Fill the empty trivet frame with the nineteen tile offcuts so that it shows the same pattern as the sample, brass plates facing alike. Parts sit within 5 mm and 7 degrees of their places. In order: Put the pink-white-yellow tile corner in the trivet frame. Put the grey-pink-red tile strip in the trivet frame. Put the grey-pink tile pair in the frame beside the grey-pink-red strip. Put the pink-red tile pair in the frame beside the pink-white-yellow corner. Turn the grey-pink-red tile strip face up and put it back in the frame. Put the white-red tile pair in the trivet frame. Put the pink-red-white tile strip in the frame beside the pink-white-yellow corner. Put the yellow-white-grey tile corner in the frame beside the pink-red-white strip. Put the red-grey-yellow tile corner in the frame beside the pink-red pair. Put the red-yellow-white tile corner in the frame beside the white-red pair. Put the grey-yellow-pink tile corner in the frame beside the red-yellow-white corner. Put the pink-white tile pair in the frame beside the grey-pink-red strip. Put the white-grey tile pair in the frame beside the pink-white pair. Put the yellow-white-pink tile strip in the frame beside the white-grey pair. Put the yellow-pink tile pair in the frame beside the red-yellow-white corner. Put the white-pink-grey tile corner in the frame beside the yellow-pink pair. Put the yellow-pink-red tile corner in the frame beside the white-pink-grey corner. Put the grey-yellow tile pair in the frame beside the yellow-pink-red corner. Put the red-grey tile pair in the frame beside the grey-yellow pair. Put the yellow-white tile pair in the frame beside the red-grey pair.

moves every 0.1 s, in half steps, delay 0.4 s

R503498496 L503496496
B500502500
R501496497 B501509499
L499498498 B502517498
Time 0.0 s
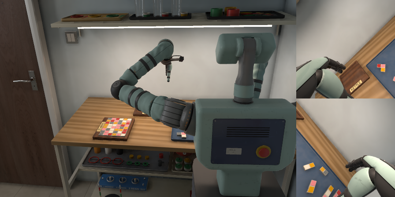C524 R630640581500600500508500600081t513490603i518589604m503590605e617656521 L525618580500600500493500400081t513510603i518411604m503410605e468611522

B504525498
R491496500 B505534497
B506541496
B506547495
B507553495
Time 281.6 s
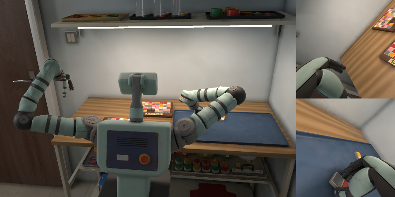C524 R573695599500600500594500534021t513521605i518554606m503555606e604630542 L387637584500600499486500401081t513510603i518411604m503410605e356641512

R501492497
R501488497
R499482498
R499480498
R501486497
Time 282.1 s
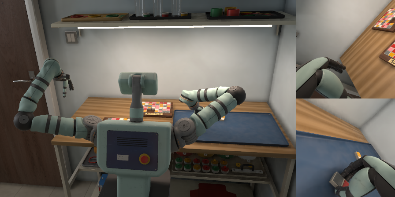C524 R573695599500600500594500534020t513523604i517555606m503556605e604630542 L387637584500600499486500401081t513510603i518411604m503410605e356641512

hold
hold
hold
R496490500
R488480504500502500500
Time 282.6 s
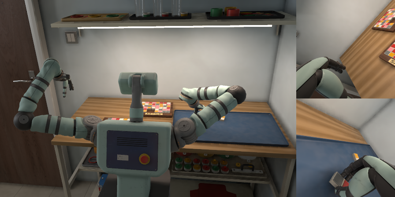C524 R573692599500600500594500534020t513523604i517555606m503556605e603629541 L387637584500600499486500401081t513510603i518411604m503410605e356641512

R474478511499506503500
R462478517499508503500
R446480522500510504500
R434482528498512505500
R425486533498514505500
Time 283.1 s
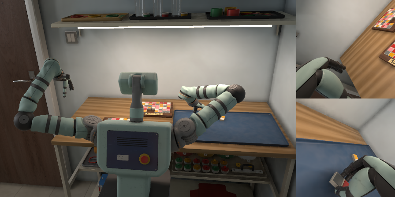C524 R570689600499600500595501532020t513523604i517555606m503556605e601627543 L387637584500600500486500401081t513510603i518411604m503410605e356641512

R419488536499514507500
R418488536500514509500
R417490535500516509500
R417494535499516507500
R419494534499516507500
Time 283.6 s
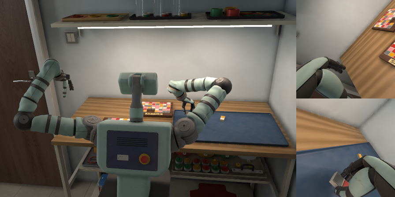C524 R551685610495600499598506521020t513523604i517555606m503556605e587623559 L387637584500600499486499401081t513510603i518411604m503410605e356641512

R419496536502516508500
R419498536502514508500
R419500536502514508500
R419500536502516508500
R425500533502514508500
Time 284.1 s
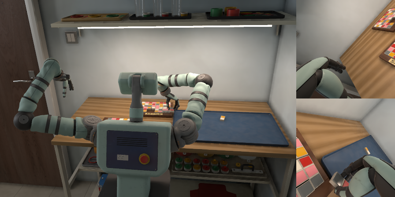C524 R527684621488599499599512505020t513523604i517555606m503556605e566625574 L387637584500600499486500401081t513510603i518411604m503410605e357641512

R432502529504512507500
R444506526503510505500
R456508520502508504500
R470508512502506504500
R483506506504504503500
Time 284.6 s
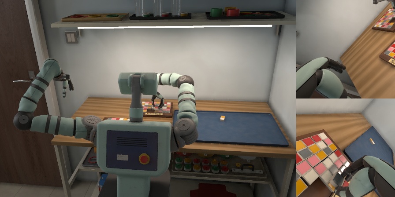C524 R505685631481598501598519491020t513523604i517555606m503556605e544630582 L387637584500600499486500401081t513510603i518411604m503410605e357641512

R493502504503502501500
hold
R503498496
hold
hold
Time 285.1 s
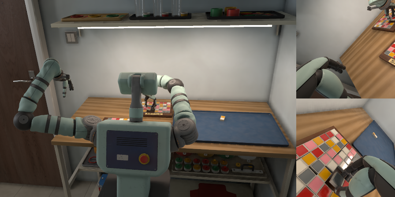C524 R497688635479598503597521486020t513523604i517555606m503556605e534634583 L387637584500600499486500401081t513510603i518411604m503410605e357641512

hold
hold
R504496498
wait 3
R504502496500502500500
R506508495
R504514496
R503516496
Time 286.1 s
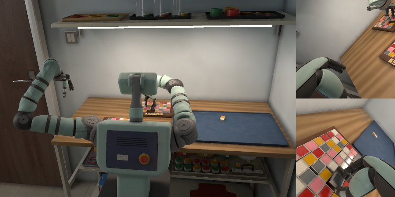C524 R497688635479598504597521486020t513523604i517555606m503556605e535634583 L387637584500600499486500401081t513510603i518411604m503410605e357641512

R501508497
R501500497
R501498497
hold
R501496497
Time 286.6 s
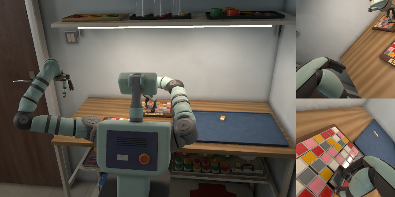C524 R497691635479598503597521485020t513523604i517555606m503556605e536636584 L387637584500600499486500401081t513510603i518411604m503410605e357641512

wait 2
Rt501507499i500493498
Rt500502500i500498500m500499500
Rt500499500i500501500m500501500
Ri500502500m500502500
Rt500499500i500502500m500503500
Rt500498500i500503500m500503500
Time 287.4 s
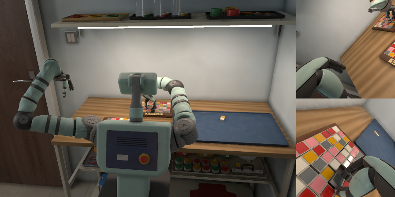C524 R497692635479598504597521485020t512522605i517554606m503556605e535636584 L387637584500600499486500401081t513510603i518411604m503410605e357641512

Rt500496500i500505500m500504500
Rt500497500i500505499
Ri500503499
hold
R501496497
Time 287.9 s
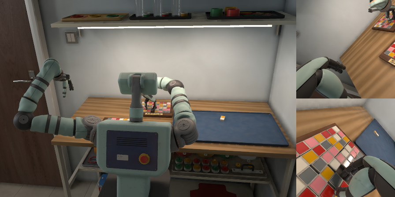C524 R497692635479598504597521485026t512520605i518558606m503559605e535636584 L387637584500600499486500401081t513510603i518411604m503410605e357641512

R496496497
R495496498
R495498498
R495496498
R498492496
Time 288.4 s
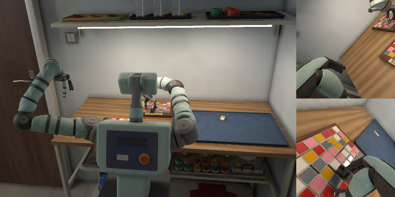C524 R497691635479598504597521485031t512518605i518562605m503561605e535636584 L387637584500600499486500401081t513510603i518411604m503410605e357641512

R503488496
R503478496
R503470496
R503478496
hold
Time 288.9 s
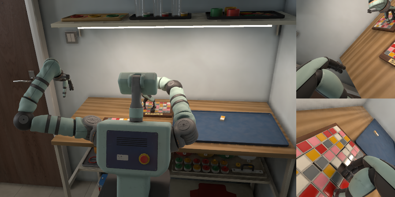C524 R495691635479598504597521485031t512518605i518562605m503562605e533636584 L387637584500600499486500401081t513510603i518411604m503410605e357641512

hold
hold
R529488490499514498500t501495500i500505500m501505500
R561478483500528496500t501489500i500510500m501510500e545490500
R594478473500542496500t500488500i500511500m500511500
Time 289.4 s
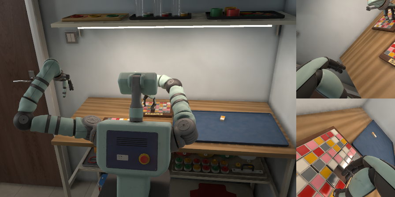C524 R496687635479598504597521485031t512518605i518562605m503562605e533633583 L387637584500600499486500401081t513510603i518411604m503410605e357641512

R620484467497554495500m500508500
R630488465495558494500
R628490465495558494500
R628492465495560494500
R630496465493560495500
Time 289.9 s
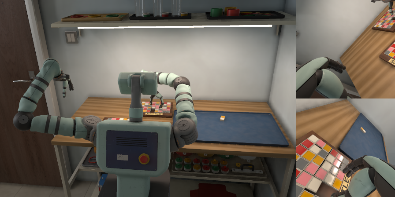C524 R515683630484598509588518456053t512507605i518572605m503572605e549630581 L387637584501600499486500401081t513510603i518411604m503410605e357641512

R630498465493560495500
R632498465493560495500
R631500466492560497500
R631502466492560497500
R631506466492558497500
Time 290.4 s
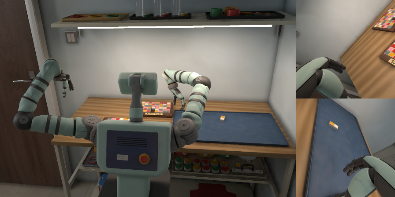C524 R550682621494599510551511415056t512505605i518573605m503574605e574628572 L387637584501600499486500401081t513510603i518411604m503410605e356641512

R628506465493558499500
R628510465493558499500
R624514467493556499500
R599520475496544500500
R569522481497530499500
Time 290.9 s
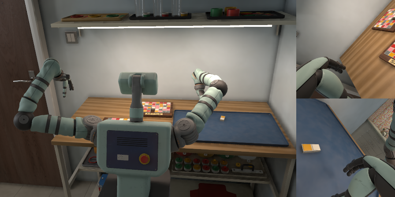C524 R586683611499600504497504400056t512505605i518573605m503574605e590630561 L387637584501600500486500401081t513510603i518411604m503410605e356641512

R535512489497516499500
R509502496
hold
hold
hold
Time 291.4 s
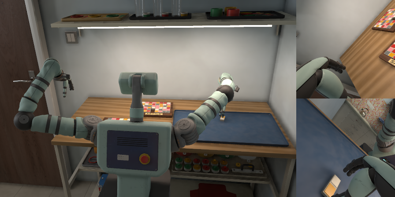C524 R610688605499600500461499408056t512505605i518573605m503574605e595636560 L387637584500600499486500401081t513510603i518411604m503410605e356641512

hold
hold
R496498497
hold
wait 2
R498516496502500499500
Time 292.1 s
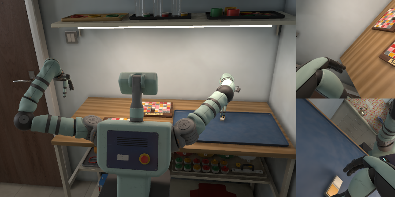C524 R610688605500600499461499408056t512505605i518573605m503574605e595636560 L387637584500600499486500401081t513510603i518411604m503410605e357641512

R498534496
R501530497
R499520498
R498508496
hold
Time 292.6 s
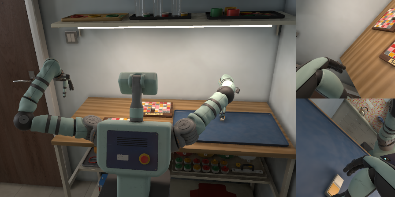C524 R609692605500600500461500408056t512505605i518573605m503574605e597639559 L387637584500600499486500401081t513510603i518411604m503410605e356641512

hold
R501498497
Rt500502500i500497500m500497500
Rt500504500i500495500m500495500
Rt500504500i500495500m500495500
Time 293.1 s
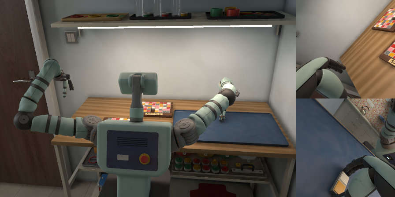C524 R609695605500600500461500408056t512505605i518573605m503574605e597640559 L387637584500600500486500401081t513510603i518411604m503410605e356641512

Rt500504500i500495500m500495500
Rt500504500i500495500m500495500
Rt500501500i500499500m500499500
Rt501506500i500498500
Rt501510499i500496499m500498499
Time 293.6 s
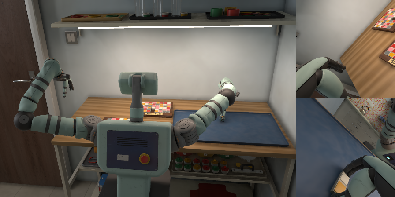C524 R609695605500600500461500408047t512508605i518568605m504568605e597640559 L387637584500600499486500401081t513510603i518411604m503410605e357641512

Ri500495499
Rt500510499i500493499m500495499
R499496498
R499490498
R498482496500498500500
R492478497500494500500
R485478501500488500500
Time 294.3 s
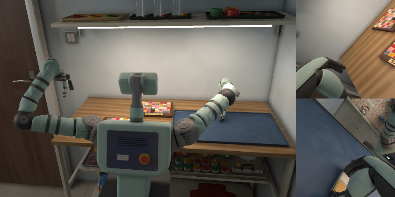C524 R609695605500600500461500408045t513510605i518567605m504568605e597640559 L387637584500600499486500401081t513510603i518411604m503410605e356641512

R475480504500478500500
R462480505500466500500
R449480510498456501500
R439482512498448501500
R433484513498440501500
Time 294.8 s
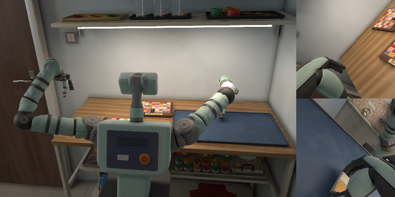C524 R607691606500600500468500405045t513510605i518567605m504568605e595636559 L387637584500600499486500401081t513510603i518411604m503410605e356641512

R429486515498436501500
R427488514500434500500
R427490514500434500500
R428490516497436499500e465488520
R429492515497434499500
